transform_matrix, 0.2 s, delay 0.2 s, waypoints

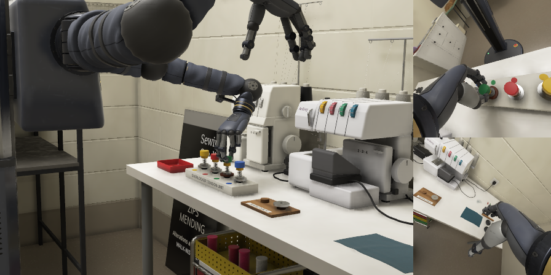R 381 -363 1138, 0 0 -100, 100 0 0, 96, tips 15 -12 123, 21 106 124, 4 106 125, -13 107 122, -28 104 102. L 567 180 834, 0 1 -100, 86 50 0, 21, tips 14 -30 124, 24 -65 125, 6 -65 125, -10 -40 59, -21 -40 53. Base. Camera -169 -1252 1134, 42 90 -15, 91 -42 1
right matrix: 0.001 1.000 -0.002 0.381 1.000 -0.001 0.000 -0.363 0.000 -0.002 -1.000 1.138; gripper: 0.096; thumb: 0.015 -0.012 0.123; index: 0.021 0.106 0.124; middle: 0.004 0.106 0.125; ring: -0.013 0.107 0.122; little: -0.028 0.104 0.102
left matrix: -0.505 0.863 0.002 0.567 0.863 0.505 0.005 0.180 0.003 0.005 -1.000 0.834; gripper: 0.021; thumb: 0.014 -0.030 0.124; index: 0.024 -0.065 0.125; middle: 0.006 -0.065 0.125; ring: -0.010 -0.040 0.059; little: -0.021 -0.040 0.053
base: 0.000 0.000 0.000

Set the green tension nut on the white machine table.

right matrix: 0.001 1.000 -0.001 0.380 1.000 -0.001 -0.001 -0.363 -0.001 -0.001 -1.000 1.138
left matrix: -0.987 0.161 0.000 0.565 0.161 0.987 0.000 0.180 0.000 0.000 -1.000 0.835; gripper: 0.006; thumb: 0.017 -0.040 0.121; index: 0.023 -0.060 0.124; middle: 0.006 -0.060 0.123; ring: -0.010 -0.041 0.057; little: -0.022 -0.042 0.051
